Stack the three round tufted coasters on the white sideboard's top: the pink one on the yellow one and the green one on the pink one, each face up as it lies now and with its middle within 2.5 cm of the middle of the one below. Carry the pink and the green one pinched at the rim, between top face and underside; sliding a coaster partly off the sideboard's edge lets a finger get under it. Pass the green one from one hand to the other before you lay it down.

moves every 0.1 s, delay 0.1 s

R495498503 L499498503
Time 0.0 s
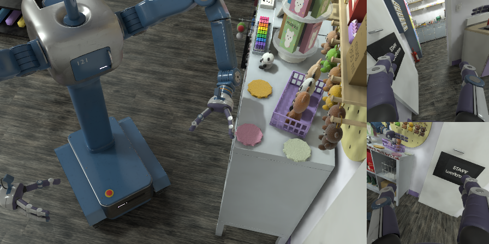C553 R404773383599513500505465406126t500425646i512574647m488574647e315716447 L530772447467515407411528536126t500575645i512426647m488426647e524705559

R490499500 L504501505502499500500
R493498502501501501500 L501504505505499499500
L497512504510498498500
L495520505516497496500
L496526508522496494500
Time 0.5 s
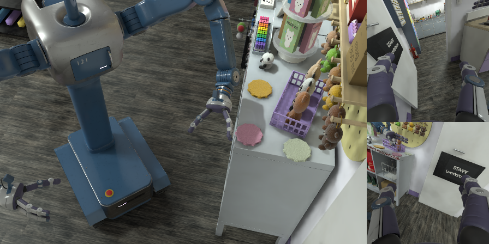C553 R403773383599514500505466406126t500425646i512574647m488574647e316716447 L529777447469525408411526537126t500575645i512426647m488426647e524704558

L500529513526494491500
L507528517526490488500
R495497503 L514523521526487484500
L521516524523485482500
L527507524519484480500
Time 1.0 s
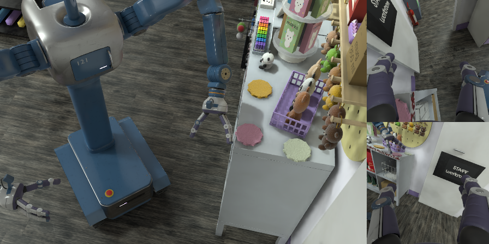C553 R403773383599514500505466406126t500425646i512574647m488574647e316716447 L533792454491566425411528535126t500575645i512426647m488426647e518696557

L529498522515484479500
L527491519510486481500
L522489515506489484500
L515491511503492489500
L508494508502495494500
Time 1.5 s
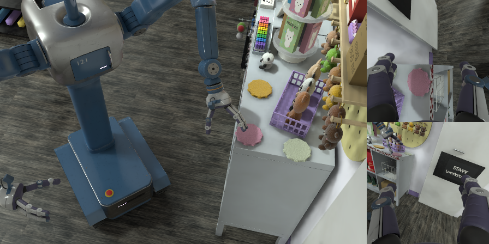C553 R402773383599514500505466406126t500425646i512574647m488574647e316716447 L546790462530575441416550522126t500575645i512426647m488426647e512689557

L504496506
hold
hold
hold
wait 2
L501499505
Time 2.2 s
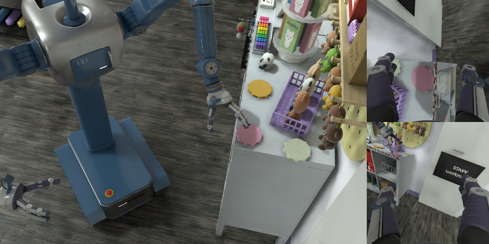C553 R403773383599514500505466406126t500425646i512574647m488574647e316716447 L548789463534575443417552520126t500575645i512426647m488426647e511687557

L501499506
hold
L500499505
hold
hold
L501500504501499499500t500488500i500512500m500512500
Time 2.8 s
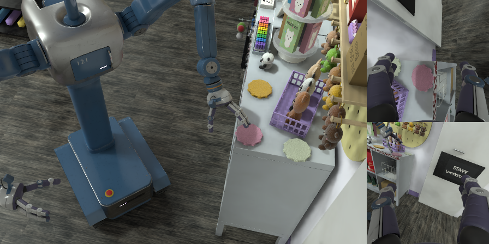C553 R403773383599514500505466406126t500425646i512574647m488574647e316716447 L548789464534575443417552520126t500575645i512426647m488426647e511688558

L501501505502498498500
L502502507503497496500t500489500i500511500m500511500
L503503508503496496500t500493499i500510499m500510499
L503504508504496495500t500494500i500511500m500511500
L503504508504496495500t500494500i500511500m500511500
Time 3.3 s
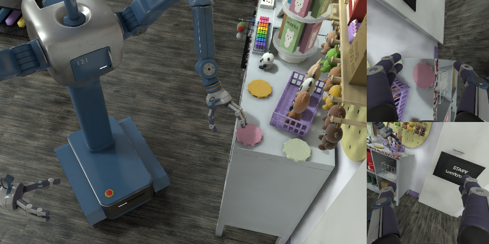C553 R403773383599514500505466406126t500425646i512574647m488574647e316716447 L549790465539575447419555519104t500562646i512440647m488440647e509687555

L503504508504496495500t500494500i500512500m500512500
L503504508504495495500t500493500i500512500m500512500
L503505509504495495500t500492500i500512500m500512500
L502505508504495495500t500492500i500512500m500512500
L502505508504496495500t500491500i500505500m500505500
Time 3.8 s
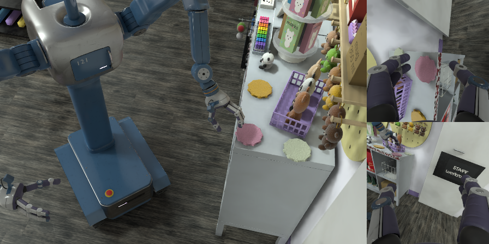C553 R403773383599514500505466406126t500425646i512574647m488574647e316716447 L551792468549575455423561517077t500552646i512458647m488458647e506685548

L502505508504496494500t500491500i500505500m500505500
L503505509504496494500t500491500i500503500m500503500
L503505508504495495500t500490500
L503505508504495495500t500495499i500506499m500506499
L502505508503496494500t500496500i500501500m500501500
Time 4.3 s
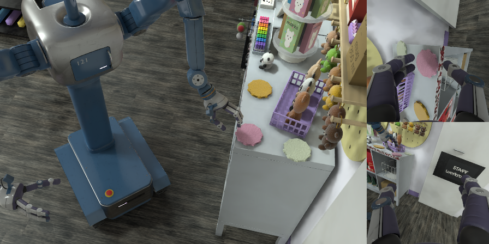C553 R403773383599514500505466406126t500425646i512574647m488574647e316716447 L552795470559573464427567516056t500539646i512466647m488466647e502685540

L502505508503496494500t500495499i500504499m500504499
L502505508503496494500t500499500i500498500m500498500
L502505508504496494500
L502506509504495494500
L503505508503495494500
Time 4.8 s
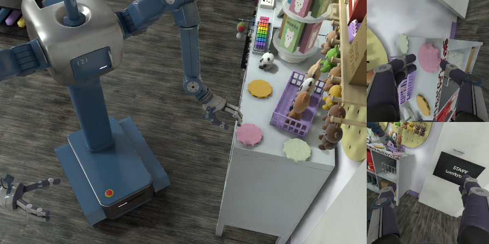C553 R403773383599514500505466406126t500425646i512574647m488574647e316716447 L554798473568568473433573515049t500534645i512468646m488468646e498687532

L502505508503496495500
L502505507503496495500
L501504507502497495500
L500502505501498497500
hold
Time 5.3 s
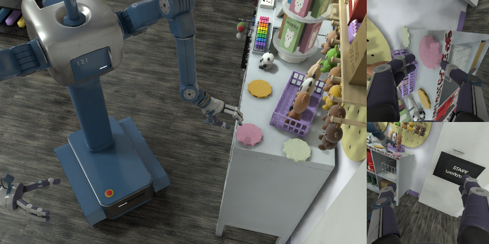C553 R403773383599514500505466406126t500425646i512574647m488574647e316716447 L555800476576562481440578514050t500534645i512467646m488467646e495690524

hold
L503506503t500501500i500498500m500498500
L506514503
L510525503
L513531503t500501500
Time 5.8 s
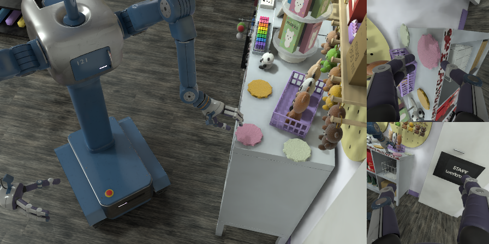C553 R402773383599514500505466406126t500425646i512574647m488574647e316716447 L556803476576562482440579514052t500535645i512466646m488466646e497693522

L510530503
L506524504
L501516504
L497509504
L490503505
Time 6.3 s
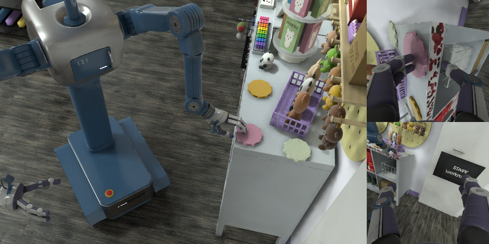C553 R403773383599514500505466406126t500425646i512574647m488574647e316716447 L561817476576562482440579514053t500536645i512465646m488465646e504704518

L486501506
L486499505i500502500m500502500
L490497505t500499500i500501500m500501500
L494495504500500497500t500495500i500504500m500504500
L497494503499500495500t500494500i500504500m500504500
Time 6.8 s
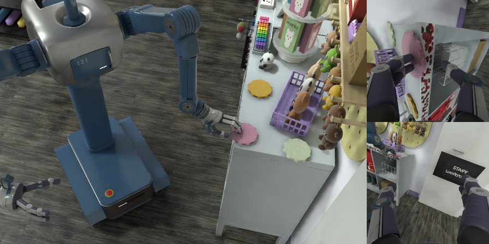C553 R402773383599514500505466406126t500425646i512574647m488574647e316716447 L555818477577562481440579514055t500536645i512464646m488464646e500703515

L499495502498500492500t500493499i500505500m500505500
L500497502498500489500t500496500i500504500m500504500
L500499503498500487500t500496500i500505500m500505500
L500499502497500487500t500496501i500510500m500510500
L500498501497500487500t500496500i500505500m500505500
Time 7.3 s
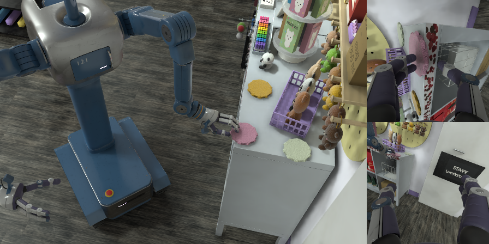C553 R403773383599514500505466406126t500425646i512574647m488574647e316716447 L555816478585549480453587512041t500528645i512470646m488469646e497707509

L501498502497500488500t500496500i500505500m500505500
L501498502497500489500i500501500m500501500
L501499502497500490500t500493498i500505499m500505499
L501499502t500498500i500502500m500502500
Lt500494498i500505499m500505499
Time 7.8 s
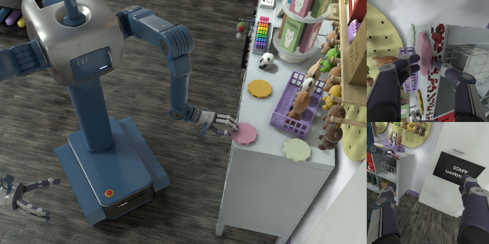C553 R403773383599514500505466406126t500425646i512574647m488574647e316716447 L556815478593530477471595507029t500522645i512477646m488477646e495716503

L500499502500499499500t500500501i500501500m500501500
L499499502t500503501i500500501
Li500499501m500499501
hold
L500499501
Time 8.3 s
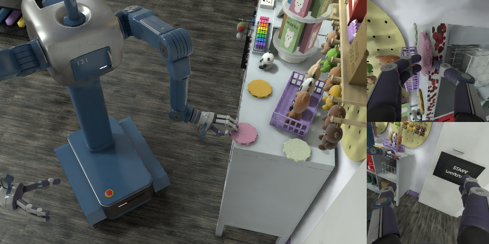C553 R403773383599514500505466406126t500425646i512574647m488574647e316716447 L556815478594527478473596506025t500522645i512479647m488479646e495717503

L501499501t500495500i500505500m500505500
L502499500t500495500
L502499500t500495500i500506500m500505500
L501499501500501500500t500495500i500506500m500505500
Lt500495500i500506500m500505500
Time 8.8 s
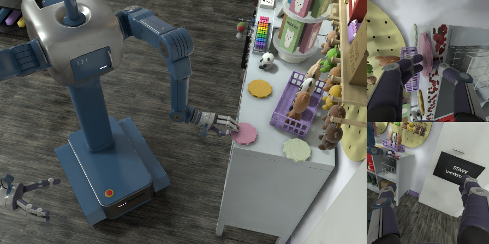C553 R403773383599514500505466406126t500425646i512574647m488574647e316716447 L557815477594527478473596506018t500518645i512483647m488483647e496717503

L499499502500500500500t500495500i500506500m500505500
L499499502t500500499i500501500m500506500
L499498502t500497499i500504499m500503499
L500496502t500492497i500507497m500505497
L500491505500499501500t500487495i500509496m500507496
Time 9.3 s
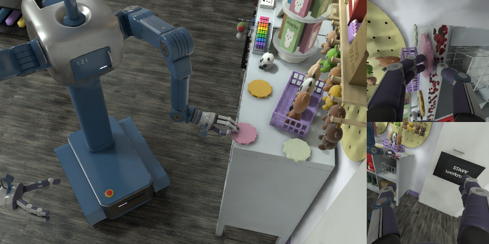C553 R403773383599514500505466406126t500425646i512574647m488574647e316716447 L557814477593527477473596507011t500516646i512487647m488488647e496717503

L500485510500497501500i500509496
L503479521500493502500t500489495i500510496m500509497
L507477532500489503500
L513477539500485504500t500491497
L519481542499484505500m500509496
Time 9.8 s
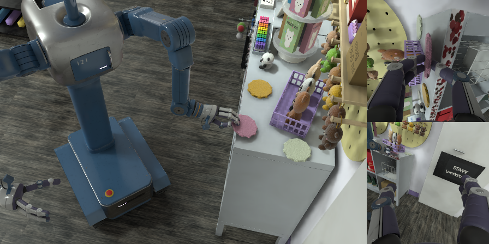C553 R402773383599514500505466406126t500425646i512574647m488574647e316716447 L559806484594531485470595504006t500511644i512488647m488488647e497708509

L523484543499483506500
L523487545500482506500
L523488545500482506500
L524487546499481506500
L524488546499481507500
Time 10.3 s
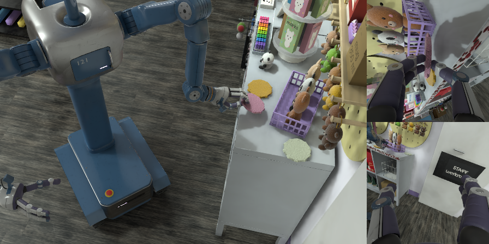C553 R403773383599514500505466406126t500425646i512574647m488574647e316716447 L569799505590541512460591493006t500511644i512488647m488488646e512699533

L523490547499481507500
L521492546499483507500
L518494540500486506500
L511496526500491503500
L504497513501496501500
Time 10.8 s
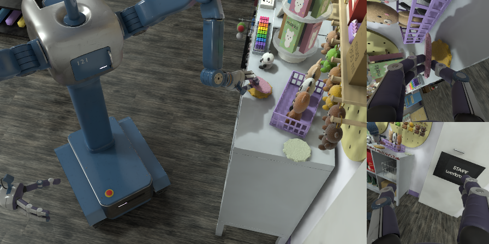C553 R403773383599514500505466406126t500425646i512574647m488574647e316716447 L580796526577553536452585478006t500511644i512488647m488488646e524703562

hold
hold
hold
hold
L502501510
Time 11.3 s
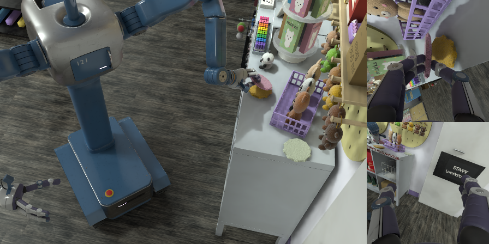C553 R402773383599514500505466406126t500425646i512574647m488574647e316716447 L581795528575553539452585476006t500511644i512488647m488488646e524704564

L505503512
L507507515500499500500
L507510515
L503512512499500502500
L498511507497500505500
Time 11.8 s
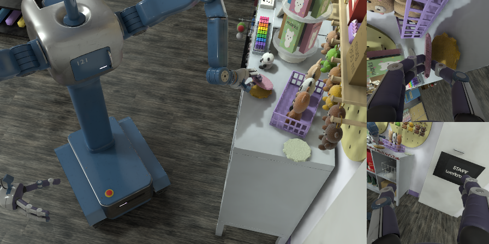C553 R403773383599514500505466406126t500425646i512574647m488574647e316716447 L584799531575553539453585476006t500511644i512488647m488488646e527708568

L495511504496500508500
L494509503495499510500t500494498i500508497m500507497
L495507505495499510500t500497498i500503499m500502499
L497505507495500510500t500499499i500499500m500498500
L499502508495500511500t500501499i500496501m500496501
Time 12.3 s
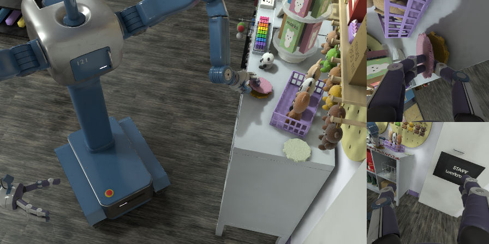C553 R402773383599514500505466406126t500425646i512574647m488574647e316716447 L582805531567565535442576470008t500514646i512489646m488489646e528710572

L501499509495500511500t500502499i500494501m500494501
L500499508495500511500t500503499i500493500m500494501
L498500508495500511500t500503499m500494501
L496501508496499510500i500496499m500496500
L494501507497499509500t500502500i500499500m500498500
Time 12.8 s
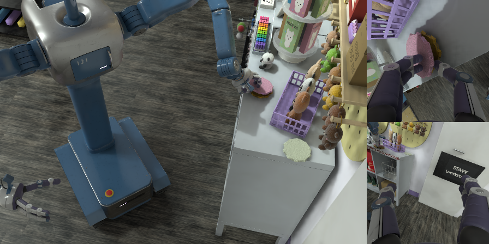C553 R403773383599514500505466406126t500425646i512574647m488574647e316716447 L581807530554580527429561464021t500519645i512481647m488482647e528716584

L494501507497499507500t500501500i500501500m500501500
L494500507497500505500t500499500
L496499508499500503500
L497499509
hold
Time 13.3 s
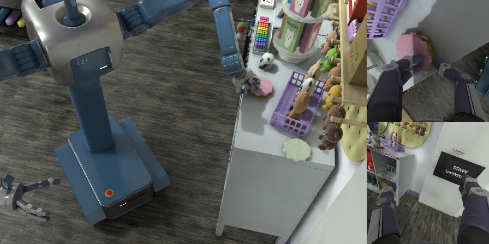C553 R403773383599514500505466406126t500425646i512574647m488574647e316716447 L579809529545586523423550461022t500520645i512481647m488481647e528718587

hold
hold
hold
hold
hold
L497498509
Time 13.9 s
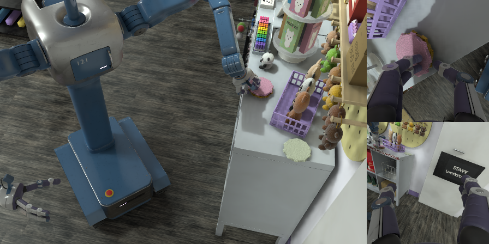C553 R403773383599514500505466406126t500425646i512574647m488574647e316716447 L579809529545586523423550461021t500519645i512481646m488481647e528717586

hold
Lm500501499
hold
L498495509501500499500
L496491508502500497500
L494484503503500494500t500513500i500488500m500487500
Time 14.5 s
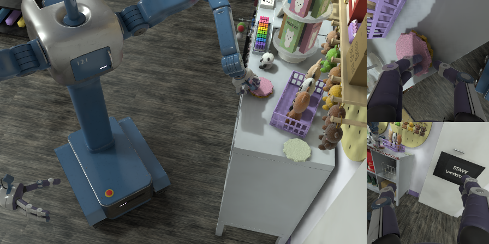C553 R403773383599514500505466406126t500425646i512574647m488574647e316716447 L579809529545586524423551461021t500519645i512481646m488482646e528717586

L494478494502500492500t500525500i500476500m500475500
L495477482500502493500t500534500i500470501m500466500
L498480470498503495500t500534500i500467500m500467500
L502485460495503496500t500524500i500475499m500476500
L506490455494503497500t500512500
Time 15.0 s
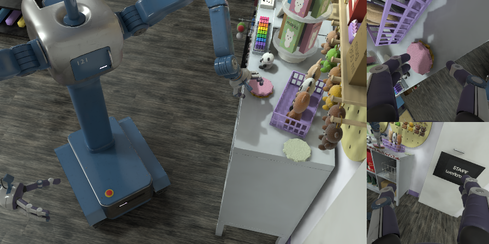C553 R403773383599514500504466406126t500425646i512574647m488574647e316716447 L578800520555580523429560463084t500552646i512452648m488450647e524703573

L509494454494503496500
L509496454494503495500
L509497453494504495500
L509496453494504495500
L510497454493503495500
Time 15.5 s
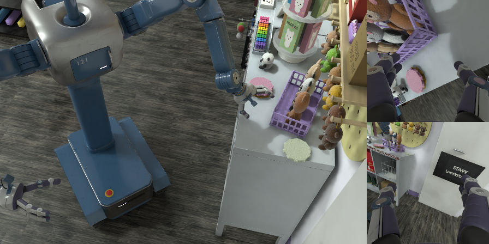C553 R403773383599514500504466406126t500425646i512574647m488574647e315716447 L582797494562577513431562461109t500564646i512437646m488438647e514696543

L511498454493503495500
L512500455492504496500
L513502456491504497500
L514505458491505497500
L516508459491506497500
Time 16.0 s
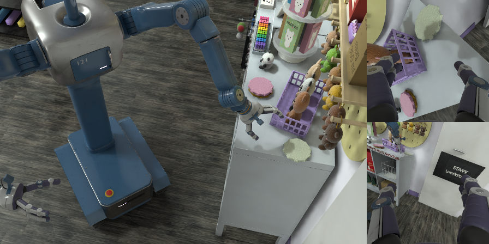C553 R403773383599514500504466406126t500425646i512574647m488574647e315716447 L588797468568574500433561458110t500564646i512437646m488437647e508702524

L516512464492506497500
L514515471494506497500
L510513482496505497500
L505506495
hold
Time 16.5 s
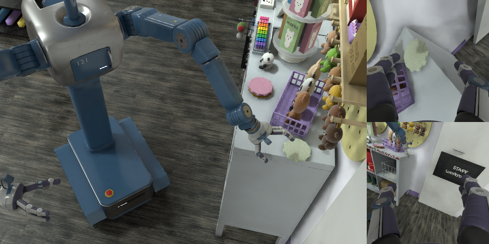C553 R403773383599514500505466406126t500425646i512574647m488574647e315716447 L595804448569570485431559458110t500564646i512437646m488437647e509717514

hold
hold
hold
hold
L498498507
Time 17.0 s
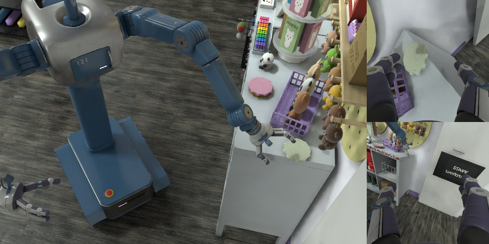C553 R403773383599514500505466406126t500425646i512574647m488574647e316716447 L596805447570570484431559458110t500564646i512437646m488437647e509718513

L498498507
hold
hold
L497498506
L498499506
L500505506
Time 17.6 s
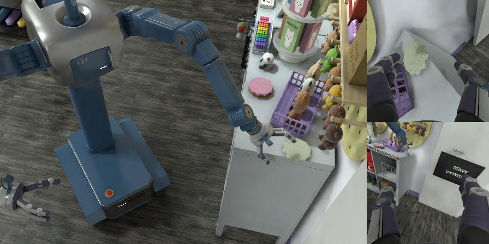C553 R403773383599514500505466406126t500425646i512574647m488574647e316716447 L596804447570570484431559458110t500564646i512437646m488437647e509719514

L503512506
L507521505
L508526504499499500500
L505526505
L500518507
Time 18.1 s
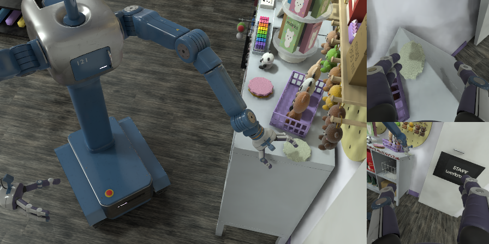C553 R403773383599514500505466406126t500425646i512574647m488574647e316716447 L600813447569570484431559457110t500564646i512437646m488437647e511728511

L494509508
L489502510
L481500511
L474499513
L468499513m500503500
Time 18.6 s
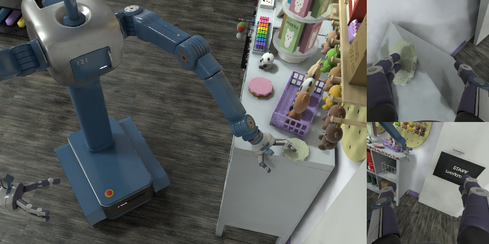C553 R402773383599514500505466406126t500425646i512574647m488574647e316716447 L599819447569570484431558457111t500564646i512437646m488435646e511731511

L465499514
L463499515
L463500514500500499500m500504501
L464500513
L464500513
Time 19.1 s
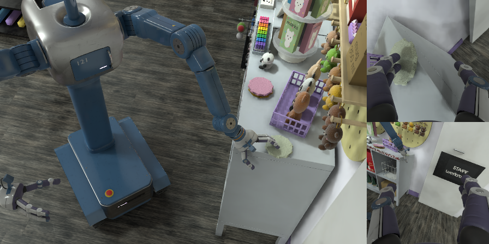C553 R403773383599514500505466406126t500425646i512574647m488574647e316716447 L583819450570569483432559457110t500564646i512437646m488436646e506719510

L464500513
L465501513
L465501512m500503501
L465501511
L467500511m500504501
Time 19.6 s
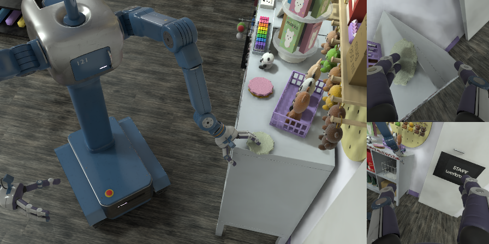C553 R403773383599514500505466406126t500425646i512574647m488574647e316716447 L565819455571569483432559457110t500564646i512437646m488436646e498710508

L469500510
L474500509
L480500507m500504501
L486499506
L492498505t500498500i500501501m500503501
